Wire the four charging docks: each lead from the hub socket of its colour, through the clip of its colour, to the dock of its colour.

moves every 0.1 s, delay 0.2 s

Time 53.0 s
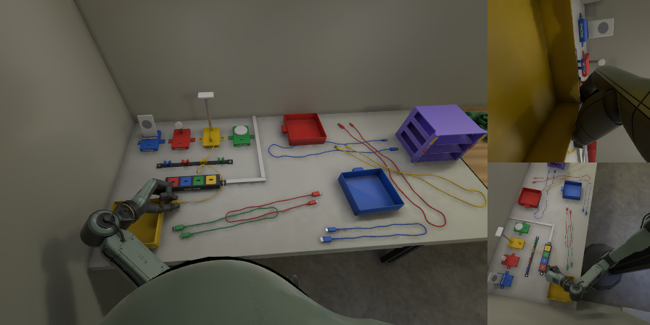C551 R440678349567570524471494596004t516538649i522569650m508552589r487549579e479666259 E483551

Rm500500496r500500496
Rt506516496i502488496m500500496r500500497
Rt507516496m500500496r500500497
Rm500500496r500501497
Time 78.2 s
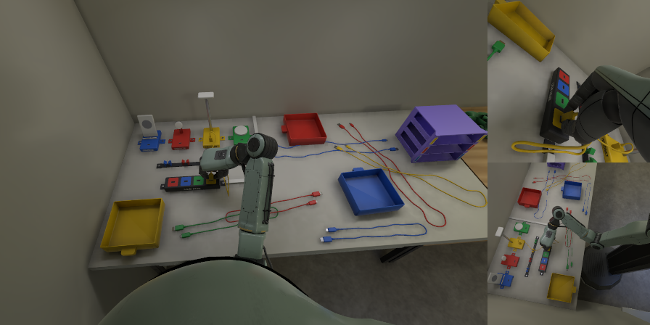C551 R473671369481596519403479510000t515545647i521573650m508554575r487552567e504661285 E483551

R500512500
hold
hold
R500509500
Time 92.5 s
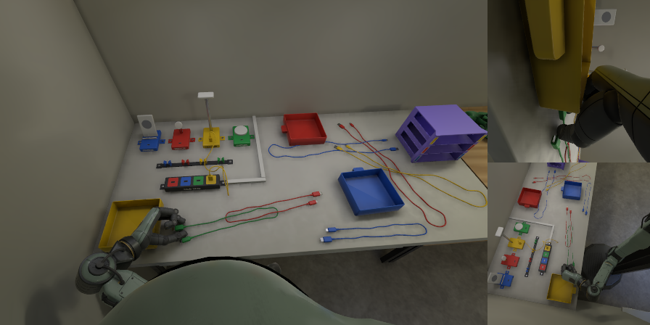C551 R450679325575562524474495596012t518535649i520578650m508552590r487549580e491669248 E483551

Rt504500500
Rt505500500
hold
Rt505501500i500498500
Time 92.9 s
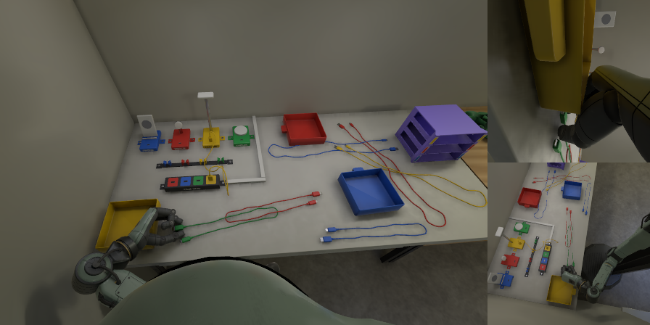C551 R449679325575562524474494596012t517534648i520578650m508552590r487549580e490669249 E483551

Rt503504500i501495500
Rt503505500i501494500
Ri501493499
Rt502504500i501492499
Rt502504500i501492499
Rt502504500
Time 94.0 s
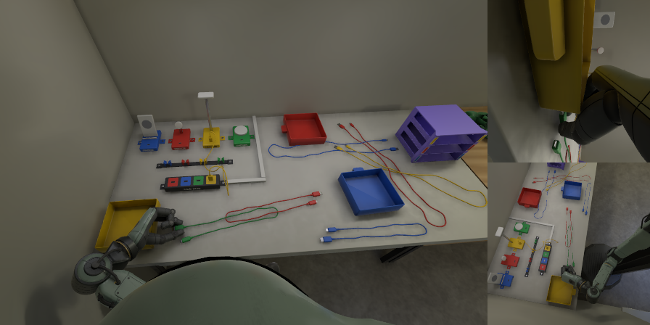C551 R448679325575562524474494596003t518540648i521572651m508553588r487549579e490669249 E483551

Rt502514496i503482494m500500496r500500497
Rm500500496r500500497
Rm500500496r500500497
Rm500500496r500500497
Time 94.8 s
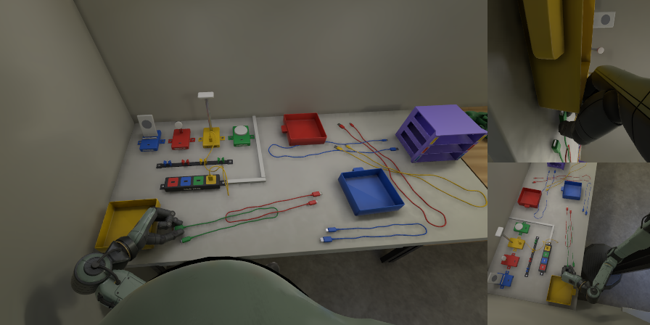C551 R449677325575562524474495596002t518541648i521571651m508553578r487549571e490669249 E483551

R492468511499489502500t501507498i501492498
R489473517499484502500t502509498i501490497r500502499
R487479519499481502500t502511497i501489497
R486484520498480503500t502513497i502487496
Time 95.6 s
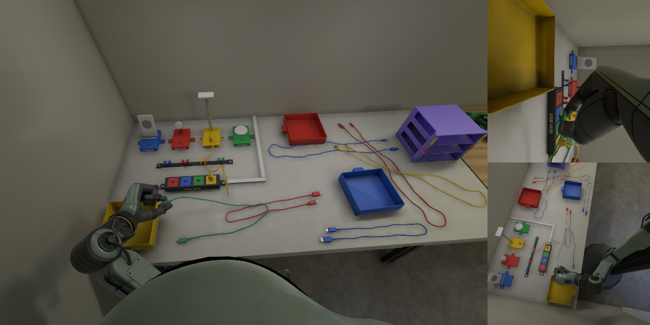C551 R438659340552568551432497574003t518540649i521570650m509554576r487552568e489668252 E483551

R487505521497479503500
R487509521497480503500
R489512518497483502500
R492512513498487502500
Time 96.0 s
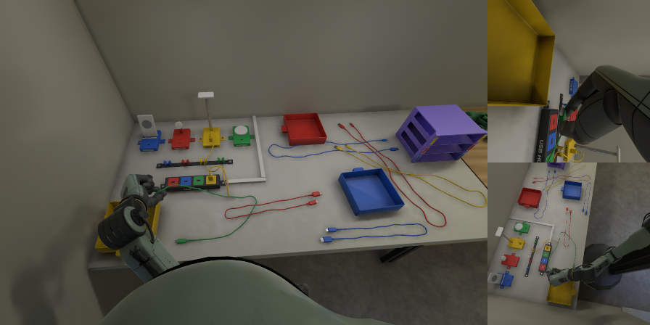C551 R431661349532573561413497550003t518540649i522571651m509554576r487552568e489668254 E483551

R496508507499492502500
R499503502
Rt502512497i501488496r499500499
R500501500t502507498i501492498
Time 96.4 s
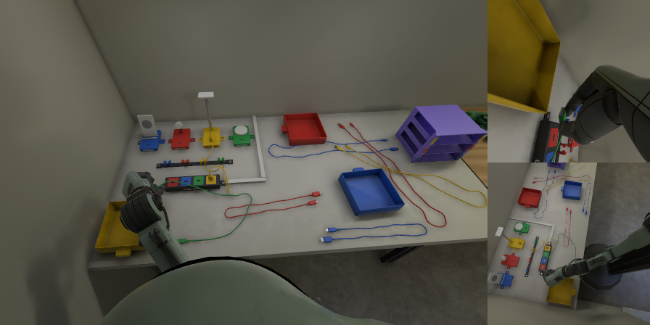C551 R428664353523574563408496538003t518540649i522571651m509554576r487552568e490668255 E483551

hold
Ri501492498m500500501r500500501
R500502500501500499500
R501507501505500497500
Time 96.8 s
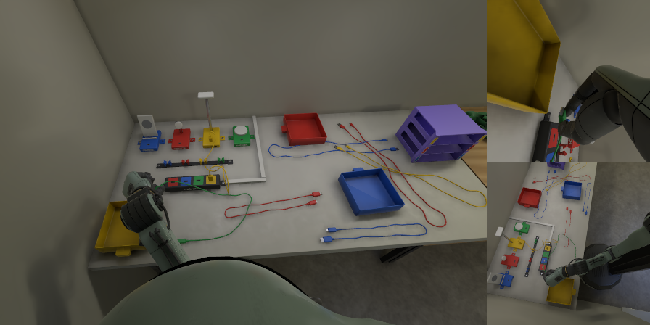C551 R428665353523574563408496538004t519540649i522571651m509554576r486552567e490668255 E483551

R501512503507501497500
R501516503508501497500t501508498i501492497
R502515503504500498500
R502509503495499502500t501510497i501491497
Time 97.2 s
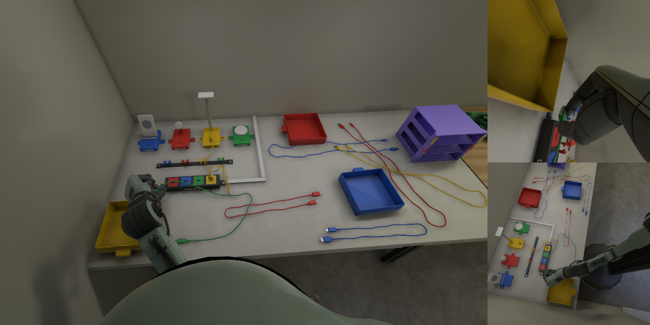C551 R429669355527567569408497539004t519540649i521571651m509554576r486552568e494669250 E483551

R501504504488499505500t501509498
R501502504485500506500t501508498i501492498
R501502503484500506500t501509497i501491497
R502503503483499506500t502511497i502489497
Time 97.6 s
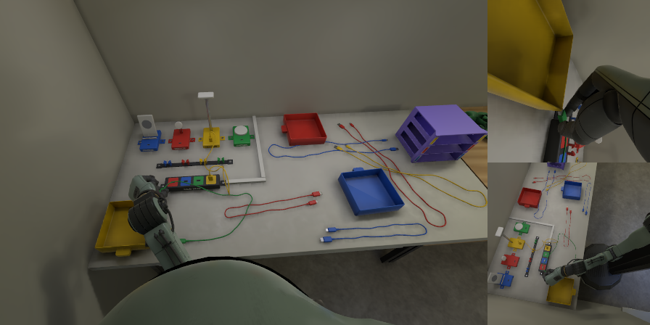C551 R429672356522578559408497539004t518540649i521571651m509554576r486552568e491668255 E483551

R502503504483499507500t502513496i502487496m500500499
R502502504483500507500t502514496i502486495r500500499
R502502504483500506500t502516496i503485495
R502503505483500506500t502516495i503484494
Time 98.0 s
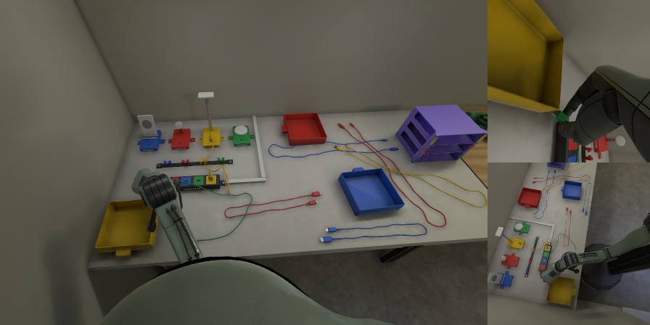C551 R429673356513592538408497538003t518540648i521571651m509554576r486552568e487667265 E483551

R502504505483500507500i503484495
R502504505483500507500
R502504505483500506500
R501504505483499506500
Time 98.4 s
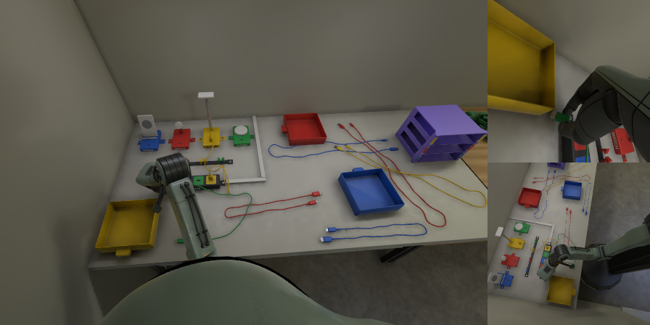C551 R430674357503599514408498539003t519540648i522570651m509554576r486552567e486664275 E483551

R501502505483499507500
R502503505483500507500
R502504506483500506500
R502504506483500506500
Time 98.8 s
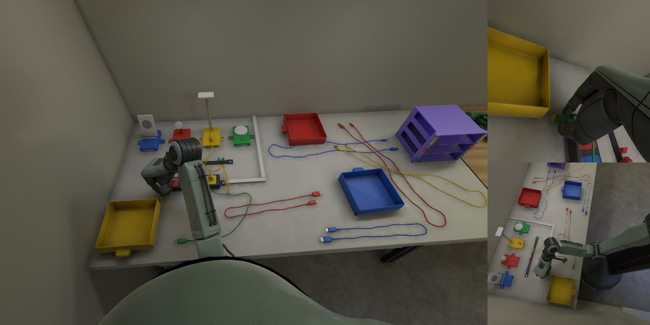C551 R430675357493599488408499538003t519540648i522570651m509554576r486552567e486660285 E483551

R502503506483500507500
R502503505483500507500
R502503505484501506500
R502503504485501506500
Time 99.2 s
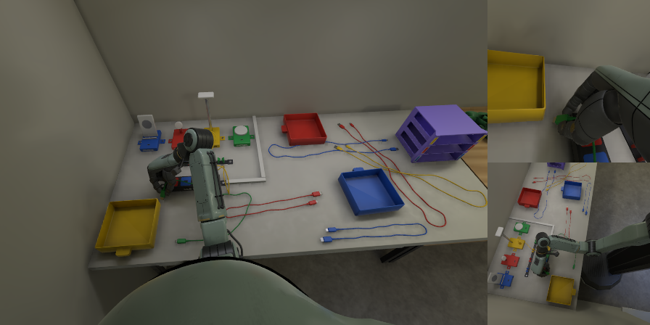C551 R430676358484591463407499538003t519540648i522570651m509554576r486552567e487656294 E483551

R500500502489500504500
R499495499497500501500
R498490496504500498500
R498484495510500495500t502514496i501486495
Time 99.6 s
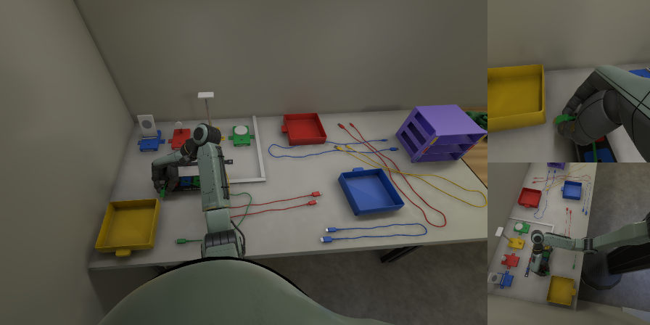C551 R430674358479584450408500538003t519540648i522570651m509554576r486552567e488653298 E483551

R502481497514499494500t502515496i501485495
R509483502515496495500t503516495
R516486508515493496500
R521488511515491497500
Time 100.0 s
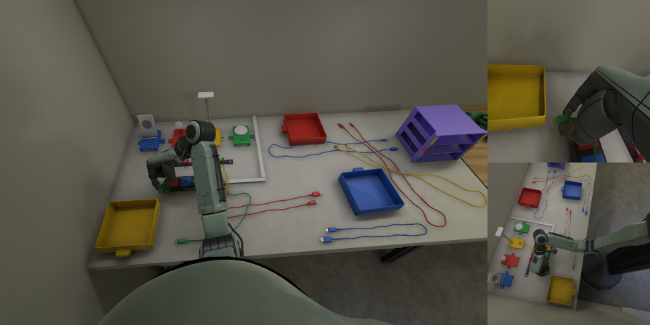C551 R432668358487593467407499536003t518540648i521570651m509554575r486552567e487655296 E483551

R524490511515491497500
R524492511514491497500t502512497i502488496
R524494511514491498500t501507498i501492497
R524496512515491499500
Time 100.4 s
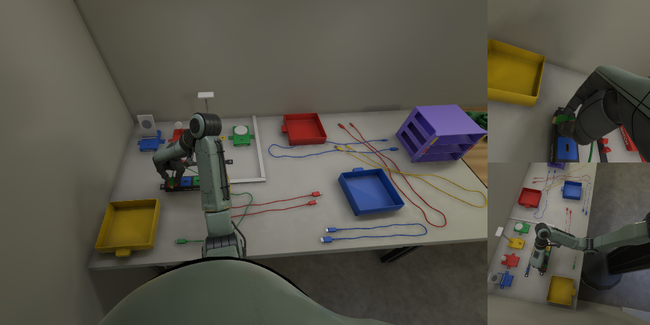C551 R443663364494599488403497522003t518540648i521571651m509554575r486552567e490654297 E483551

R525498512515491499500i501493498m500500501r500500501
R526500511515491500500
R524502510514492500500
R519503508511494500500
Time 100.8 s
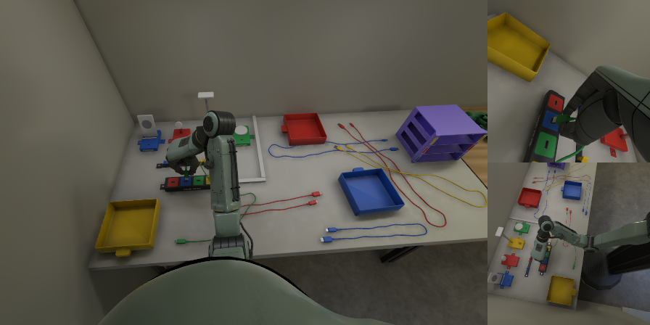C551 R454662370494599511400493507004t518540648i521571651m509554576r486552568e494655296 E483551

R512503506507496500500
R505502502503498500500
hold
R500500500
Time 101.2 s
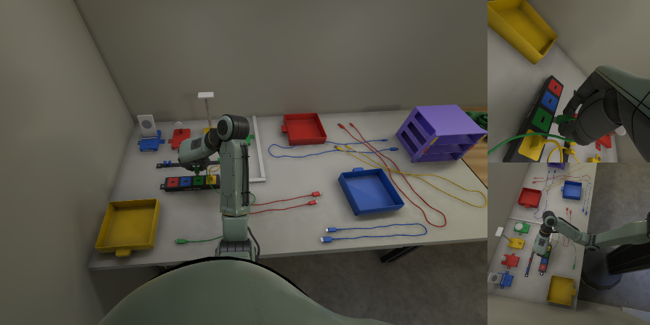C551 R460663373492597522400492500004t518540648i521571651m509554576r486552568e497656294 E483551

hold
R500500499502500500500
R501501497505501501500
R501501494509502503500
R501501492513502504500
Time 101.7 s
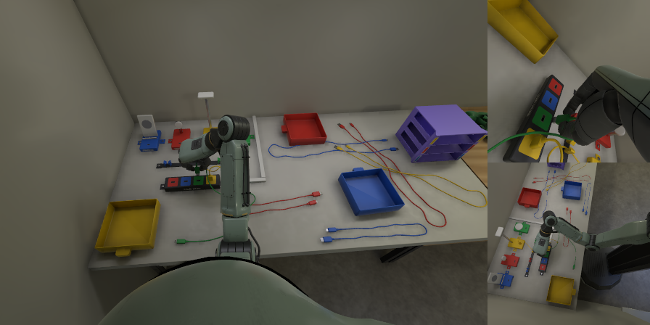C551 R460663373492597524400492500004t518540648i521571651m509554576r486552568e497658292 E483551

R501502490515502505500
R502503490516502505500
R502503490516502505500
R501502491516502505500
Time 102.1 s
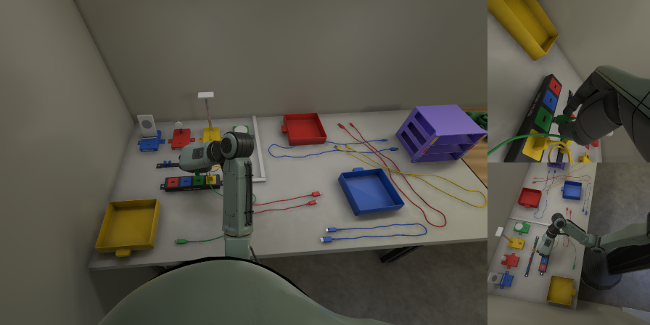C551 R460664370487589544401485501004t518540648i521571651m509554576r486552568e499664276 E483551

R501503491517502505500
R501504491517502505500
R501504492514502505500t502509498i502490497
R501505494510502503500i501491497
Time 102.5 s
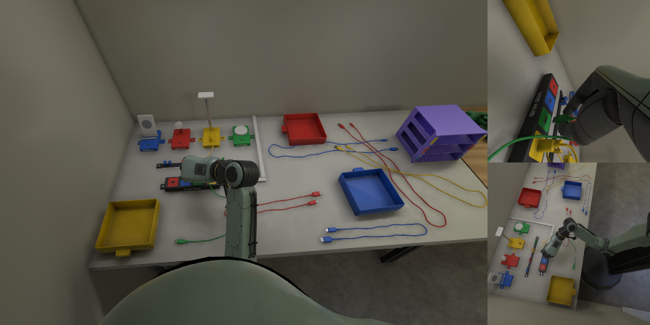C551 R460664367482574565403478499004t518540648i521571651m509554576r486552568e499668257 E483551

R501506497505501502500t501508498i501492498
R500506499502500501500
R500505500
hold
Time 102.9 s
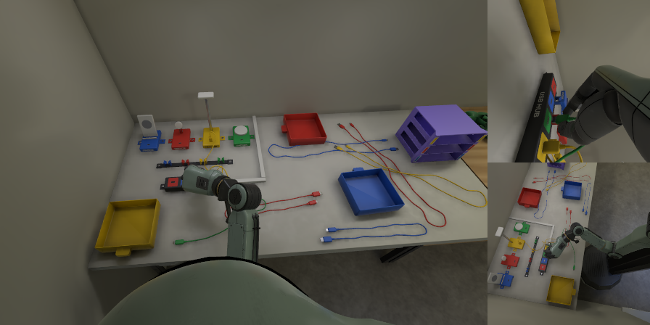C551 R461666365481564574404473498004t518540648i521571651m509554576r486552568e499669249 E483551

R500502500
hold
hold
hold
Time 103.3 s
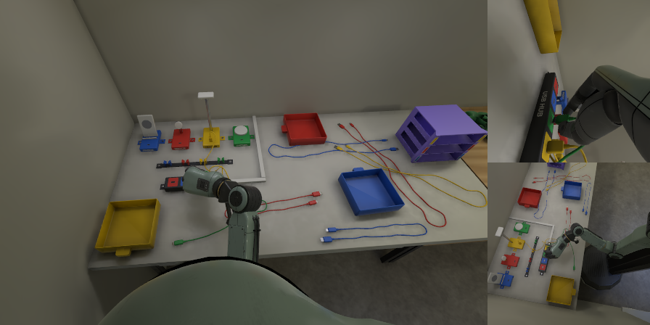C551 R461667365481564574404473498003t518540648i521571651m509554576r486552568e499669248 E483551

hold
R500501500
R500502499
R501502499
R502501499t502508498i502491497
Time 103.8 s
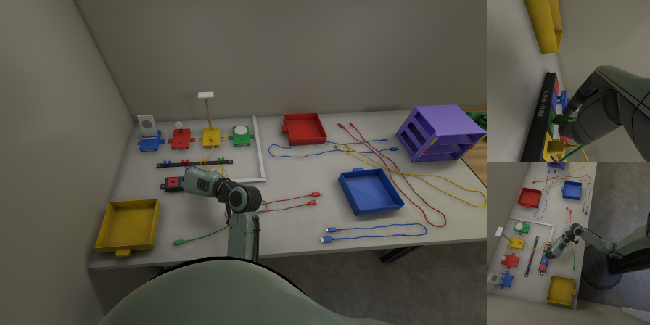C551 R461667365481564574404473498003t518540648i521572651m509554576r486552568e499669248 E483551

Rt502510498i502489497
R502502500t502511497i502488496
R502502499t502507498i501492498
Rt502508498i501490497
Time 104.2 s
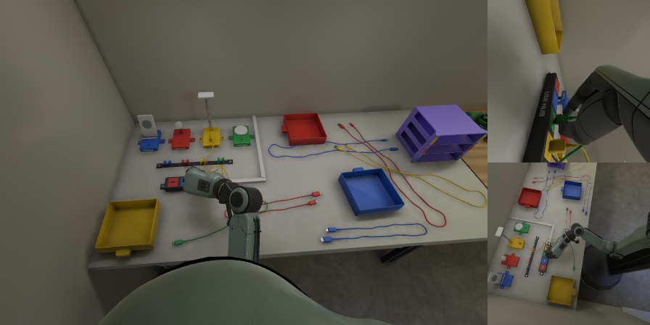C551 R462668365481564574404473498003t518541648i522572651m509554576r486552568e499669247 E483551

R500501501499500499500t502510497i502488496m500500499r500500499
R499500503493500498500t502512497i502486496
R498500505487500496500t502513496i502485495
R498500507485495495500t503515496i503484495
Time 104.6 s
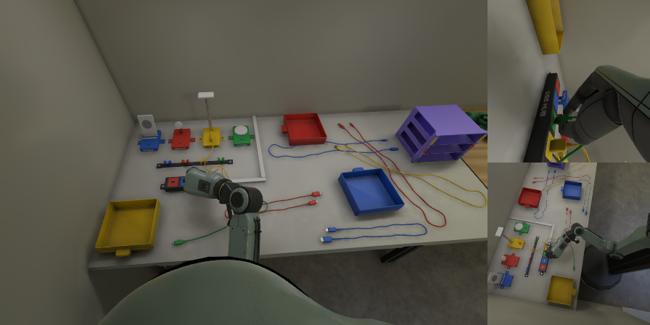C551 R462668365481567572403474499003t518541648i521571651m509554576r486552567e499669250 E483551

R499500508485491495500i503483494
R499500508484493495500t504514496
R498501507485497495500t504514496i502481494
R498502504490500497500
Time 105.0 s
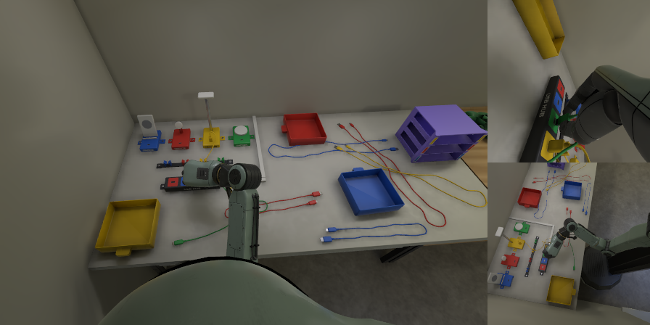C551 R461667367482583553402481495002t516542648i522572651m509554575r486552567e499667268 E483551

R498503501496502499500
hold
hold
hold
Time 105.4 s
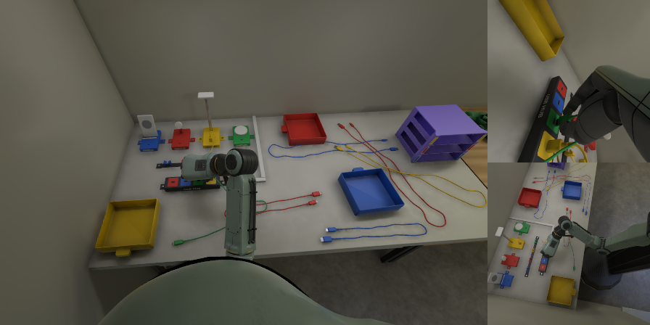C551 R460667367485587547401484498002t516541648i521571651m509554575r486552567e499665273 E483551

R500502501t505518494i504479492
R500499501t505519494i504478492
R500496500
R500492500499500500500
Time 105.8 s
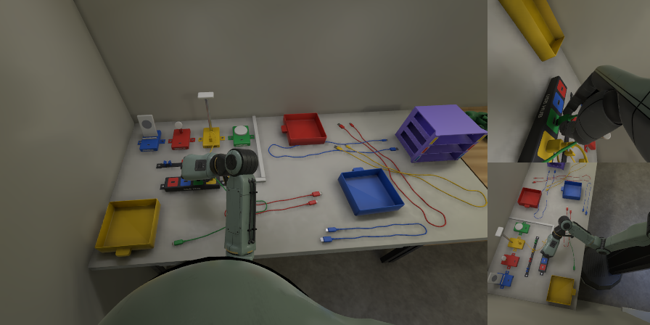C551 R461667367485587546401484498002t516541648i522571651m509554575r486552567e499665273 E483551

R499490504495500499500t504514496i502484494
R498492508491499497500t503509498i501488497
R498496513488499495500
R498498515487500495500t503511497i502488496
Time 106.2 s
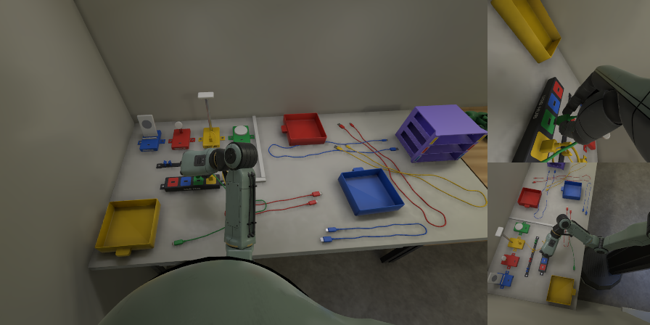C551 R460664369486591540401486499003t518540649i522571651m509554575r486552567e499663281 E483552

R498498512488500496500t502512497
R498498507492499497500t502511497i502489496
R499498503496500499500t501511497
R500499501
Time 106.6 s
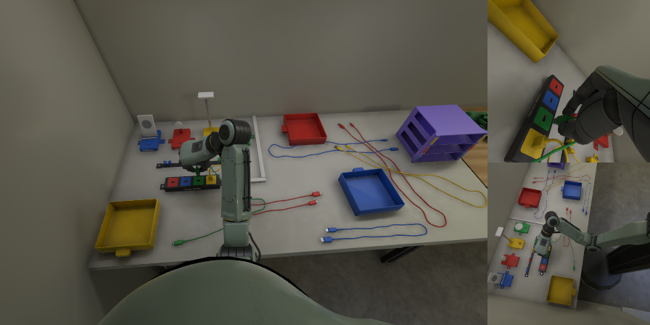C551 R460663373492597523400492500003t518540649i522570651m509554575r486552567e497657293 E483551

R501500500500500500500
hold
hold
hold
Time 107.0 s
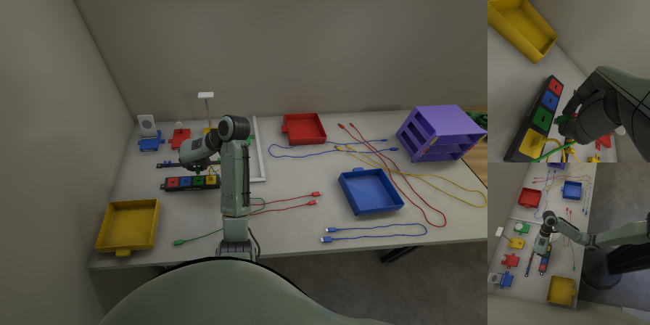C551 R460663373492597522400492500003t518540649i522570651m509554575r486552567e497656294 E483551

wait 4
R500500497504501501500
R500501493508503502500
R501502489512504503500
R501503487515505504500
R501503486516506505500t501512497
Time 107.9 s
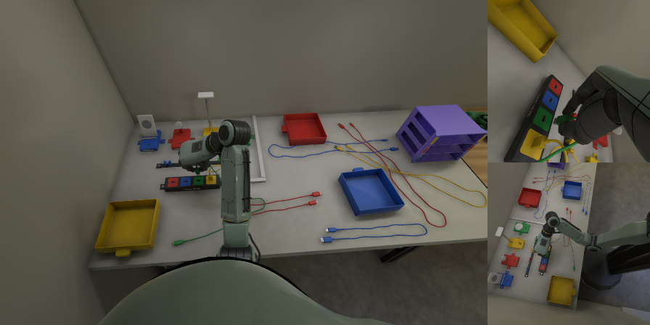C551 R460663371491595531401490502003t518540649i522570651m509554575r486552567e498661285 E483551

R501503487516506505500
R501504489513504503500t502514496i502486496
R500505492509503502500t502516495i502484495
R500506497t502511497i501489497
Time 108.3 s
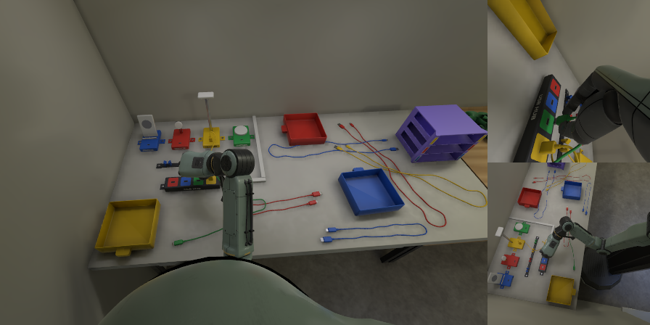C551 R460664367488584553402482507003t517540649i522570651m509554575r486552567e498667265 E483551

R500506500
R500504500500500500500
R500502500
hold
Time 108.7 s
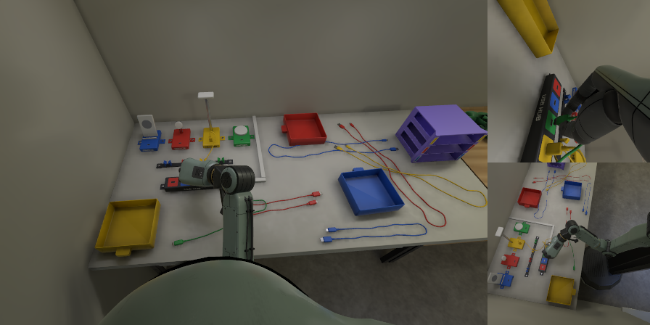C551 R460666366488581558402480508003t517540649i522571651m509554575r486552567e498668261 E483551

hold
hold
R500501500
R500502499
hold
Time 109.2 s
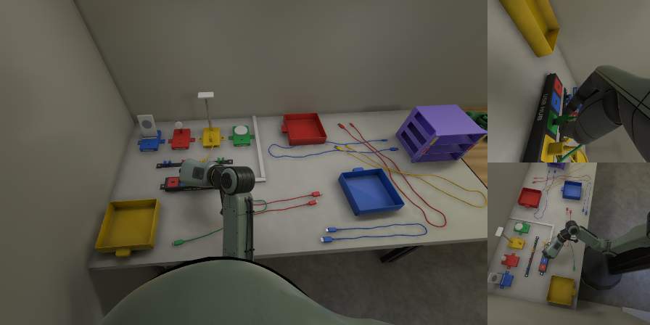C551 R460667366489581558402480508003t517540649i521571651m509554575r486552567e498668260 E483551

R501501499
R502501499
hold
R502501500
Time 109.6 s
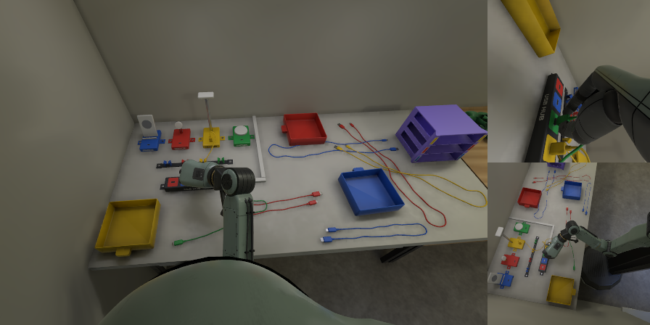C551 R461667365488581558402480508003t517540649i521571651m509554575r486552567e499668260 E483551

R502501499
Ri502487496
Rt502513496i503485495
R500501503495501498500t502515495i503483494
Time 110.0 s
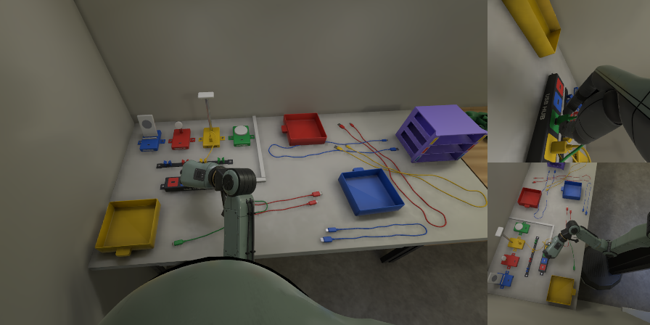C551 R461667365488581558402480508003t517541649i521571651m509554575r486552567e499668259 E483551

R499500505491501497500t502517495i503482494
R498501506489497496500t502518494i502480492
R498501506489493496500t503520493i503478491
R499501506489495496500i503478492
